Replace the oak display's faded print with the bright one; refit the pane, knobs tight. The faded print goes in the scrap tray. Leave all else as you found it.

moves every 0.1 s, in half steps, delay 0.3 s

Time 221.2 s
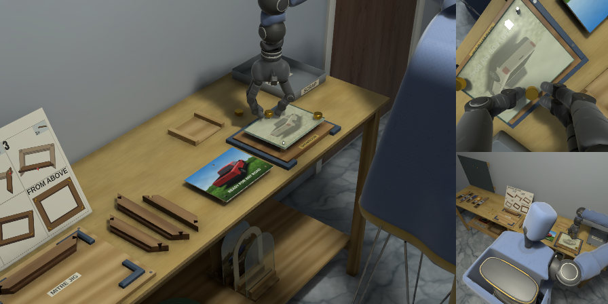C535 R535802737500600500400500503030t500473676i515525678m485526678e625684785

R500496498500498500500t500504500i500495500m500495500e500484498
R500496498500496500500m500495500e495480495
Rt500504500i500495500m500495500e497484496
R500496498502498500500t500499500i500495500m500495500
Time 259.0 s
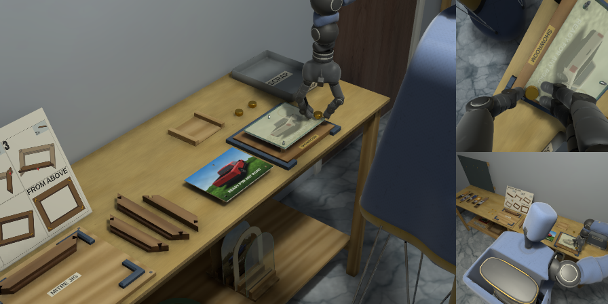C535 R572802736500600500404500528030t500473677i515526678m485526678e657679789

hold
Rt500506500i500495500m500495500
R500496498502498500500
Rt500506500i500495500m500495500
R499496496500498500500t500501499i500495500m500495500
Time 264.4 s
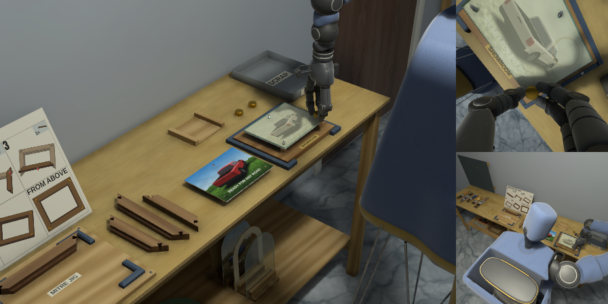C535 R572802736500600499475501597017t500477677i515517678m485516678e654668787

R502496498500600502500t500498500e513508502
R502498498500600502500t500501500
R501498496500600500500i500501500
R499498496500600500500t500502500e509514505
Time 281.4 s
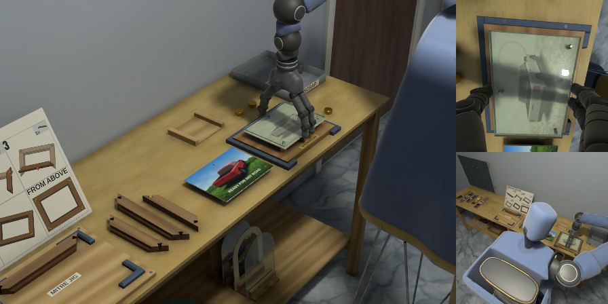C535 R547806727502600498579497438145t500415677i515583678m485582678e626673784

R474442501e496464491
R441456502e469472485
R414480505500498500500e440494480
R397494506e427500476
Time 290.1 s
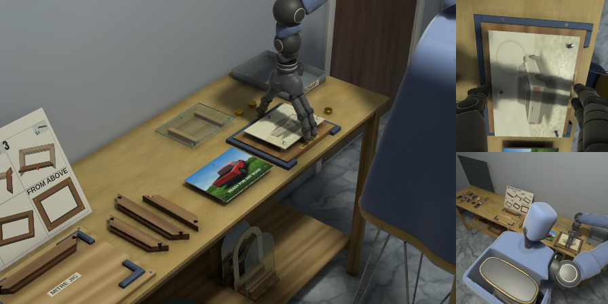C535 R547808727502600498578497438152t500408677i515590678m485590678e624671783

Rt500505500i500495500m500495500
Rt500505500m500495500
Rt500504500i500496500m500496500
Rt500504500i500496500m500495500
Rt500499500i500496500m500501500
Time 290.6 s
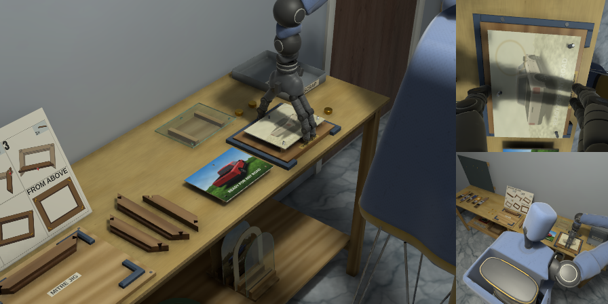C535 R547808727502600498578497438152t500411677i515587679m485587678e625671783

Rt500503502i500499501m500498501
Rt500510503i500495502m500493502
Rt500517504i500490503m500487503
Rt500516504i500488503
Rt500516503i500487503m500486503
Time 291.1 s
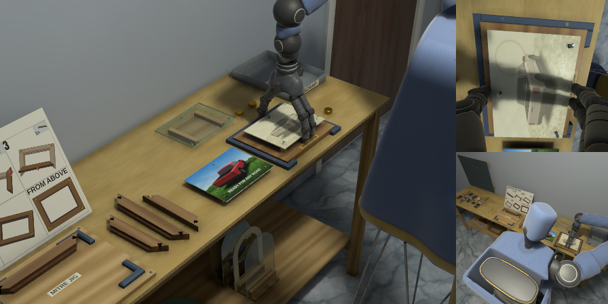C535 R547808727502600498578497438148t500413677i515584678m485584678e625671783

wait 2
R500496498
R500494498
R500492498
R499492496
hold
R500494498
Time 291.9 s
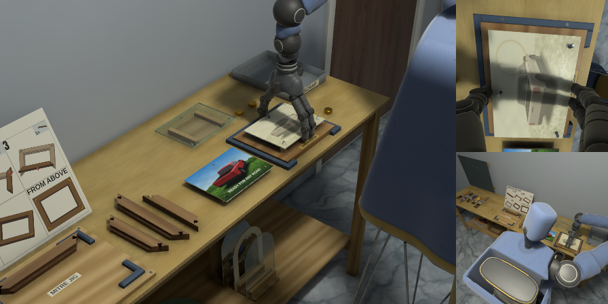C535 R547808727502600498578497438145t500416677i515583679m485583678e625671783

hold
R502496498
hold
hold
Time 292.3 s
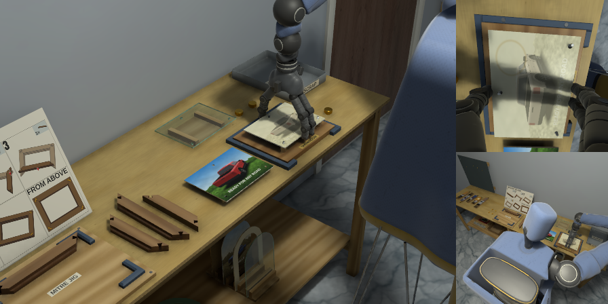C535 R547807727502600498578497438145t500416677i515583679m485583678e625671783

R500494498
R500490498
R500486498
R499480496
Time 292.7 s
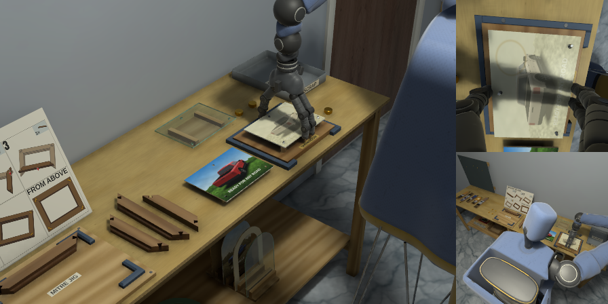C535 R547807727502600498578497438145t500416677i515583679m485583678e625671783

R499470496500506500500
R500462500500514500500
R502456520500528500500
R504454546500542500500e548484508
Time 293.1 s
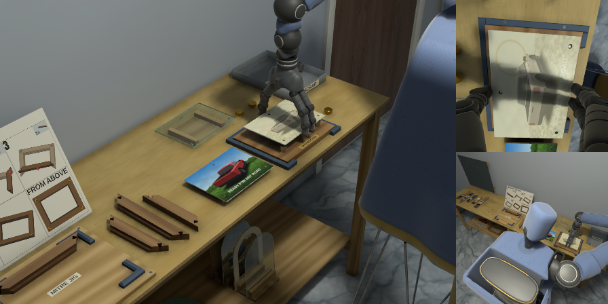C535 R547805727502600498578497438145t500416677i515583679m485583678e626669783

R505468572500548500500e557494512
R506488590500550498500e555508515
R505498599500550498500e551518513
R503498599502550500500e549516512
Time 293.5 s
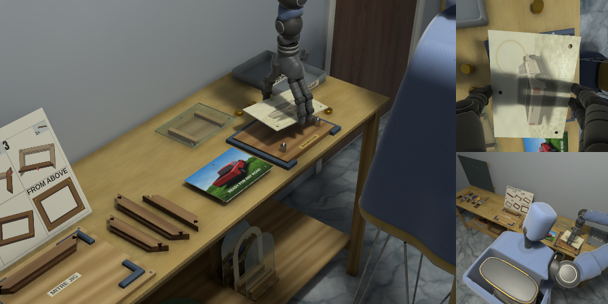C535 R547795734501600497561497421145t500416677i515583679m485583678e632666783

R503496599502550500500e544516510
R505496597502550500500e540514509
R505496597502550500500e536516508
R505496597502550500500e530516507
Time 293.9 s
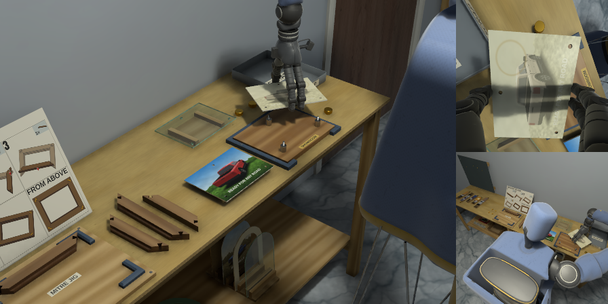C535 R548795755501600496529496404145t500416677i515583679m485583678e643668786

R505496599502550500500e523516506
R505496599502550500500e519514505
R505496597502550500500e513516504
R505496597504550499500e505516503
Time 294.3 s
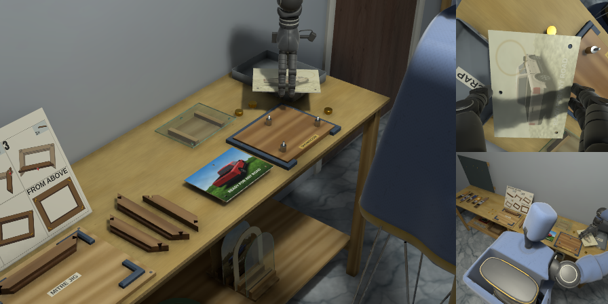C535 R549795774500600496497496400145t500416677i515583679m485583678e650671787

R505498599504550499500e503516504
R505502595502548500500e499520504
R503516573502538502500e491522504
R502530546502524502500e489526504
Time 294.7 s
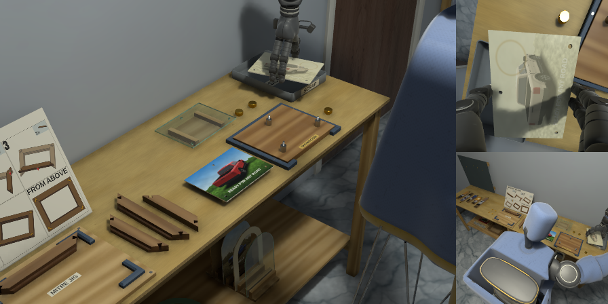C535 R551795798499600497457497410145t500416677i515583679m485583678e653673788

R502530520502510500500
R499520504502504500500
R499512496
R501506496
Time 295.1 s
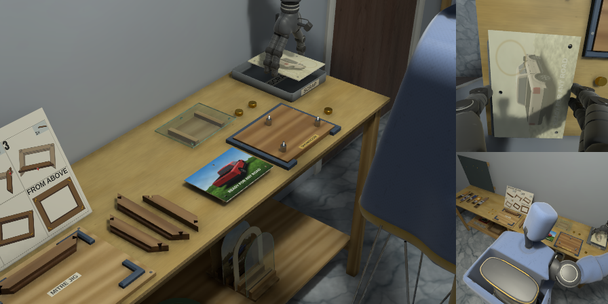C535 R552800812499600497436497423145t500416677i515583679m485583678e653677788

R502502498502500502500
hold
hold
hold
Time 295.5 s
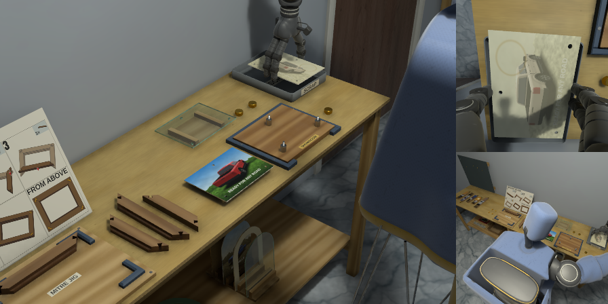C535 R551803812499600497436497424145t500416677i515583679m485583678e652679789

hold
R485500505
R472504513500498500500
R473516511
R485526505
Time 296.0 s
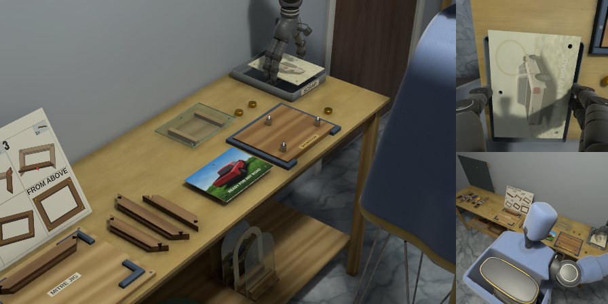C535 R551804812498600498436497424145t500416677i515583679m485583678e652679789

R496532501
R500530498
R502524498
R502518498
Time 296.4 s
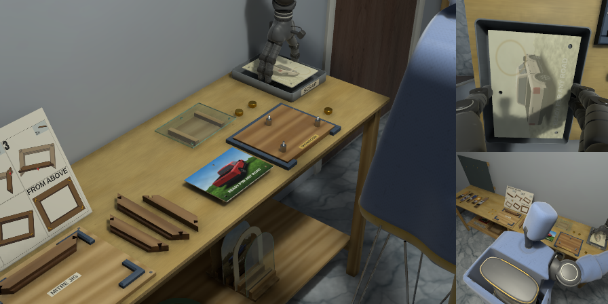C535 R547808815499600498436497423145t500416677i515583679m485583678e646681789

R500506498
R499500496
hold
hold
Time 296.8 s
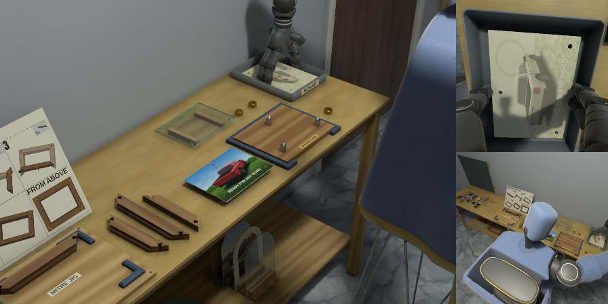C535 R547813815498600498436497423145t500416677i515583679m485583678e645685789

Rt500512503i500491502m500490502
Rt500504501i500497501m500497501
Rt500499500i500501500m500501500
Rt500498500i500502500m500502500
Rt500498500i500502500m500502500
hold
R500492498
R500474498e498490498
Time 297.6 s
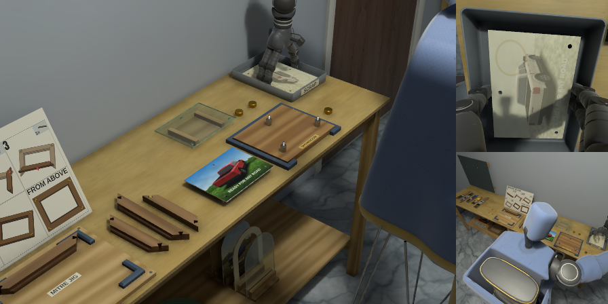C535 R547814815498600498436498423148t500413676i515584678m485584678e645685789

R499456496t500499500e502480498
R499444496i500502500e504478497
R501450496m500502500e502482498
R502468498i500501500m500501500
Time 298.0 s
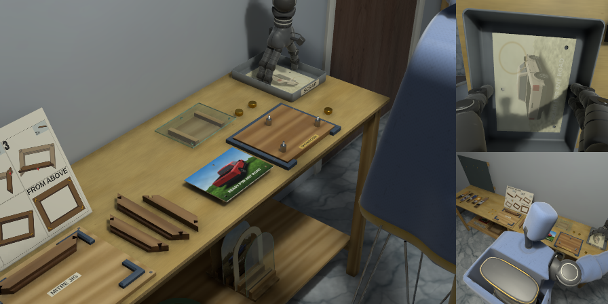C535 R547812815498600498436497423149t500413677i515585679m485585678e646684789

Ri500499500
hold
hold
R499470492502490500500t500496500i500505499m500504500
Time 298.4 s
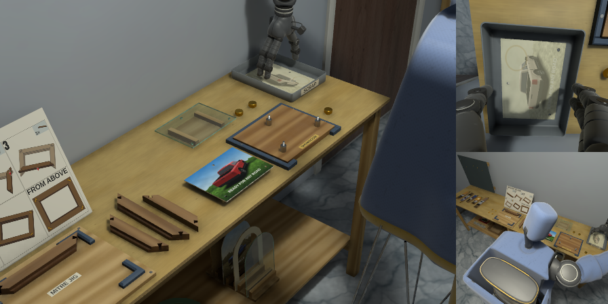C535 R547803815498600498436497423152t500412677i515587679m485587678e647679788

R497444482505478503500
R490432453512468508500
R484440424521466513500i500501500
R477452403525466516500e534472496
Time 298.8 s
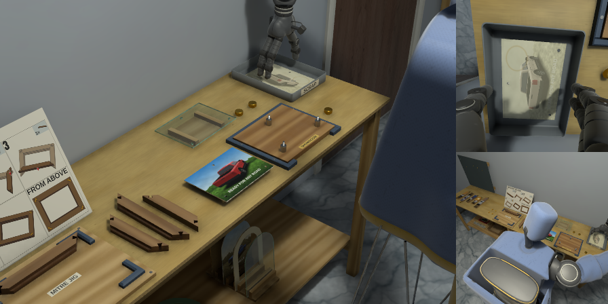C535 R547802815498600498438498421152t500411677i515587678m485587678e647678788

R475466395527468517500
R473474391525468518500
R473474391523470516500
R473476393521470515500e493490497
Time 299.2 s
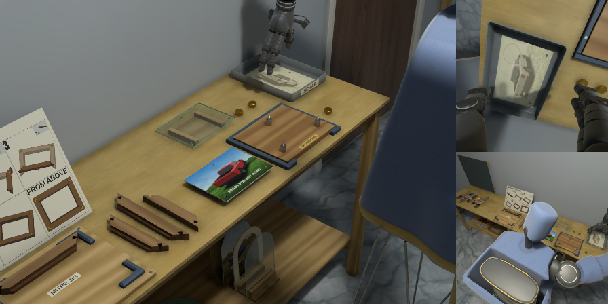C535 R544791804491599508455503411152t500408676i515591678m485591678e655671787

R473478393521470513500e485486497
R473480391518470511500e475490496
R473484391516470509500e467492496
R473488391513470506500e454492494
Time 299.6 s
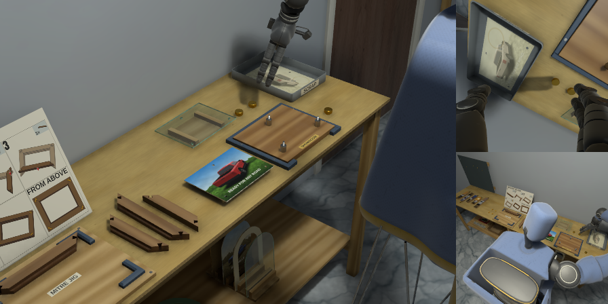C535 R537785780474594524478519404152t500408676i515591678m485591678e657668787

R473490393511470504500e448492491
R471494391508470501500e437494489
R471496391506470499500e430490484
R471500391505470493500
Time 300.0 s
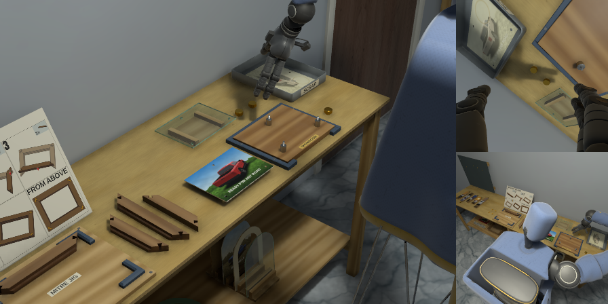C535 R530781758462588529497530405152t500408676i515591678m485591678e647664785

R471502393503470491500
R469506394500470488500e419496476
R471510393497470484500e416492470
R469512394497470480500e408492463
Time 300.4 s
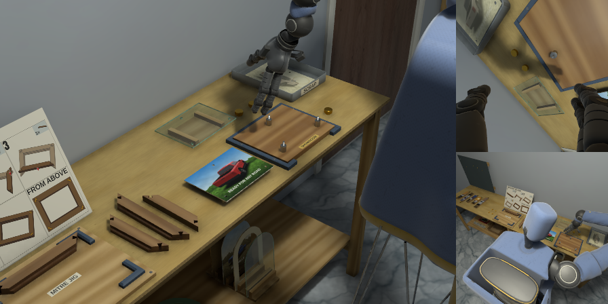C535 R524781735458587525518535408152t500408676i515591678m485591678e631660782

R469516396496470476500e408498461
R467518396495470474500e403502454
R467520394493470473500e401504448
R467522394493470471500e398506441
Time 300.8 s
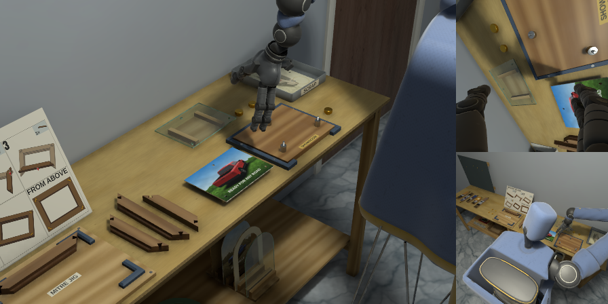C535 R518783716462591517538532413152t500408676i515591678m485591678e611658774

R468524398494470468500
R470532402495472470500
R474542411495474472500
R483548440497482480500
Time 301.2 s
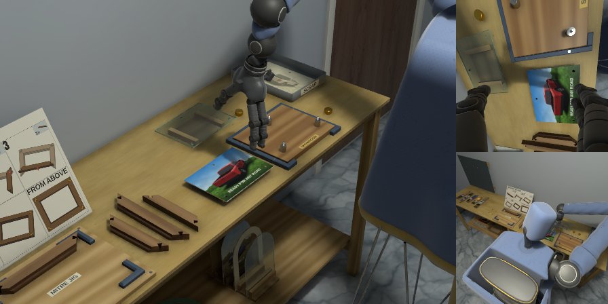C535 R511789692480598506564517425152t500408676i515591678m485591678e588657763

R490546467498492490500e456532471
R498534488500498498500
R501522496
R500512498
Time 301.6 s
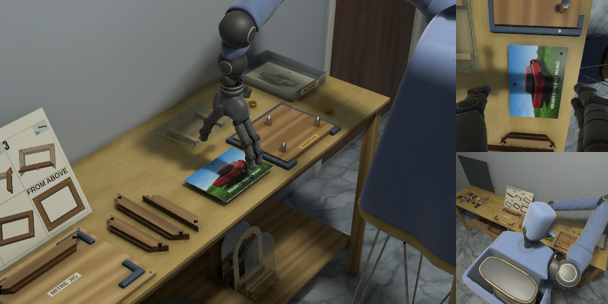C535 R506797674499600500578501438152t500408676i515591678m485591678e568663749

R500506498
R500502498
R500502498
hold
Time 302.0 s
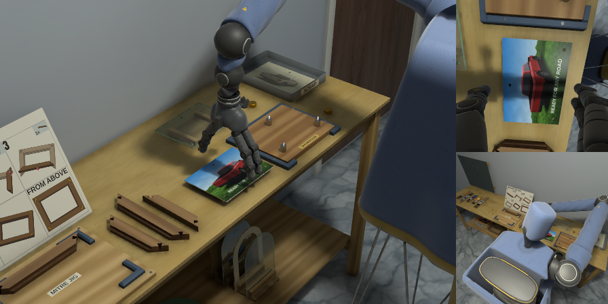C535 R505803673500600500579500439152t500408676i515591678m485591678e565667748

hold
hold
R503514495500500498500
R507530493497500496500
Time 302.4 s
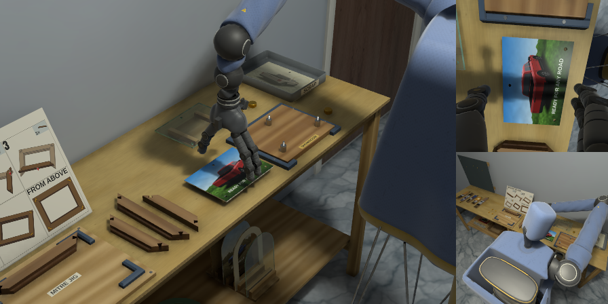C535 R505804673500600500579500439152t500408676i515591678m485591678e565667748

R507536493
R503530495498502498500
R501522496
R501518496
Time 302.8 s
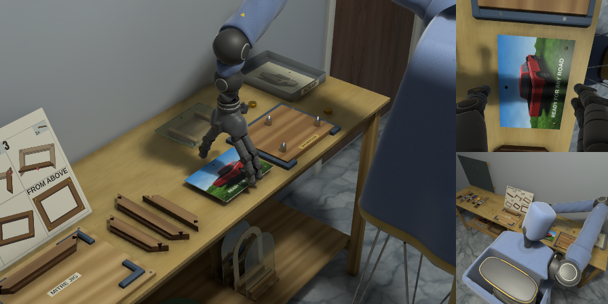C535 R506808672501600499579498438152t500408676i515591678m485591678e564670748

hold
R500502498
hold
hold
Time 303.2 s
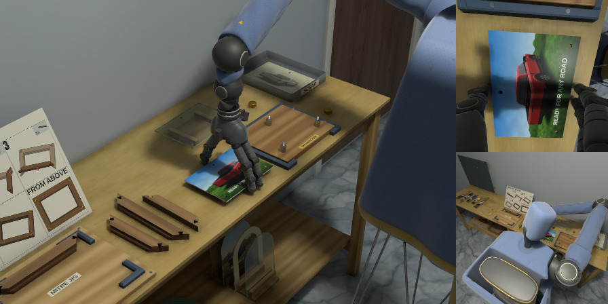C535 R506813672502600498578497438152t500408676i515591678m485591678e563675748

Rt500505500i500495500m500496500
Ri500494500m500495500
Rt500505500i500495500
Rt500504500i500495500m500496500
Rt500504500i500495500m500496500
Rt500499500i500499500m500496500
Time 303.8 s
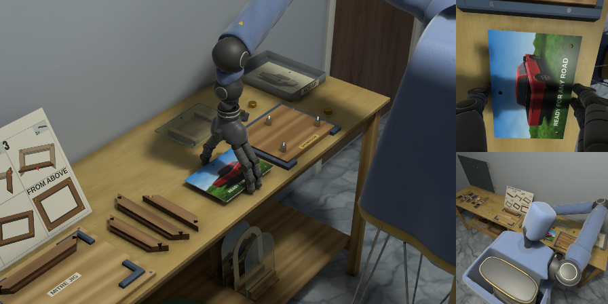C535 R506813672502600498578497438152t500412677i515586678m485587678e563675748

Rt500503502i500497501m500498501
Rt500512504i500492503m500493503
Rt500521505i500486504m500488504
Rt500520505i500485504m500486504
Rt500520504i500484503m500485503
